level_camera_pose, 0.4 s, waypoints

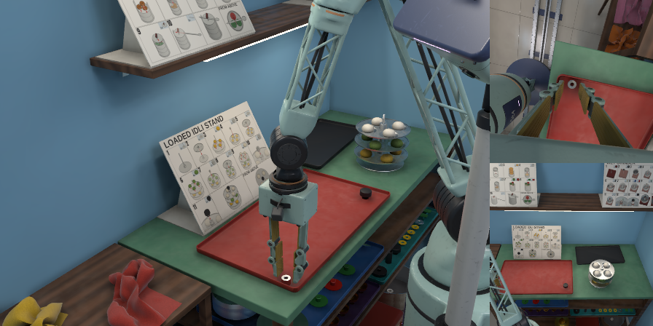R 88 851 1150, 1 100 0, -85 0 52, 42. Camera 1715, -1 43 90, 100 2 0
R522713537501600500415500552042

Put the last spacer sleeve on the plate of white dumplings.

R522716537500600500415500552042
